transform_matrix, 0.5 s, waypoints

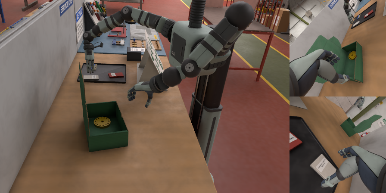R 504 -409 76, 0 2 -100, 12 99 2, 81, tips 13 -14 102, 17 90 104, 3 92 104, -11 93 101. L 410 270 220, 12 -16 -98, -63 75 -20, 53, tips 12 -6 105, 17 -72 105, 3 -72 105, -10 -73 102. Base. Camera 714 1106 747, -31 -81 -49, -94 32 7
right matrix: -0.992 0.124 0.003 0.504 0.124 0.992 0.018 -0.409 -0.001 0.018 -1.000 0.076; gripper: 0.081; thumb: 0.013 -0.014 0.102; index: 0.017 0.090 0.104; middle: 0.003 0.092 0.104; ring: -0.011 0.093 0.101
left matrix: -0.766 -0.631 0.123 0.410 -0.643 0.749 -0.161 0.270 0.010 -0.203 -0.979 0.220; gripper: 0.053; thumb: 0.012 -0.006 0.105; index: 0.017 -0.072 0.105; middle: 0.003 -0.072 0.105; ring: -0.010 -0.073 0.102
base: 0.000 0.000 0.000

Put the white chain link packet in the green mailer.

right matrix: -0.992 0.124 0.003 0.495 0.124 0.992 0.018 -0.407 -0.001 0.019 -1.000 0.041; gripper: 0.068; thumb: 0.013 -0.001 0.104; index: 0.017 0.081 0.105; middle: 0.003 0.081 0.105; ring: -0.011 0.081 0.102
left thumb: 0.013 -0.006 0.104; index: 0.018 -0.071 0.105; middle: 0.004 -0.072 0.105
base: 0.000 0.001 0.000
